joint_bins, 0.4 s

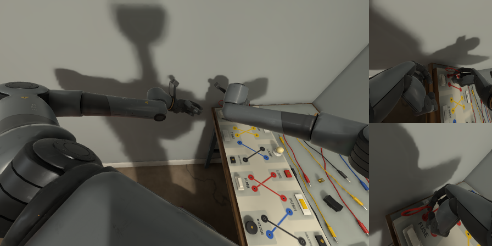R joints 84 24 -98 80 46 -67 123, 675 44 873, 11 19 -97, 89 -46 1, 0, tips 16 36 107, 24 53 109, 6 44 67, -13 41 59. L joints 25 83 -54 122 66 -14 116, 554 158 908, 13 -95 -30, -73 -29 61, 10, tips 17 -28 108, 26 -64 109, 6 -44 75, -13 -41 66. Torso joints 642. Base. Head 28 52. Camera 127 14 1393, 54 30 -79, 47 -88 -2

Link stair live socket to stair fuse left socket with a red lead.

131 133 131 136 130 123 127 1 126 117 136 129 140 136 128 128 130 128 128 131 126 129 130 130 125 128 131 26 128 128 128 128 128 128 128 128 128 128 128 128 128 128 128 128 128 128
